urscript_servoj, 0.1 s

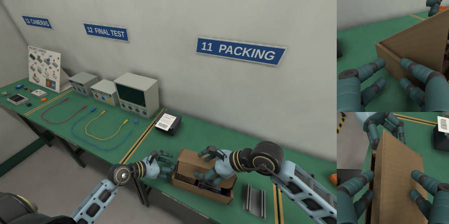R joints 38 41 -53 119 -111 68 -123, 408 -14 139, 10 62 -78, 99 0 13, 57, tips 18 -37 131, 19 37 131, -19 36 131, -19 -40 131. L joints -26 17 -5 122 -123 41 -139, 422 112 67, 65 -63 -43, -69 -72 0, 21, tips 19 18 131, 19 -19 131, -19 -19 131, -19 19 131. Torso joints 728. Base. Camera 128 26 635, 71 24 -67, 32 -95 0
servoj([0.6553, 0.7127, -0.9227, 2.0720, -1.9362, 1.1888, -2.1459]) # right
rq_move(124) # right
set_thumb([0.018, -0.037, 0.131]) # right
set_index([0.019, 0.037, 0.131]) # right
set_middle([-0.019, 0.036, 0.131]) # right
set_ring([-0.019, -0.040, 0.131]) # right
servoj([-0.4531, 0.3017, -0.0909, 2.1320, -2.1487, 0.7240, -2.4329]) # left
rq_move(207) # left
set_thumb([0.019, 0.018, 0.131]) # left
set_index([0.019, -0.019, 0.131]) # left
set_middle([-0.019, -0.019, 0.131]) # left
set_ring([-0.019, 0.019, 0.131]) # left
set_torso([0.728])
set_base([0.000, 0.000, 0.0000])

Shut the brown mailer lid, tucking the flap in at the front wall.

servoj([0.6131, 0.7392, -0.9409, 2.1173, -2.0229, 1.1299, -2.1457]) # right
rq_move(123) # right
set_thumb([0.018, -0.036, 0.131]) # right
set_middle([-0.019, 0.037, 0.131]) # right
set_ring([-0.019, -0.033, 0.131]) # right
servoj([-0.4501, 0.3024, -0.0945, 2.1253, -2.1639, 0.7312, -2.4311]) # left
rq_move(200) # left
set_thumb([0.016, 0.021, 0.132]) # left
set_base([0.000, 0.000, -0.0001])
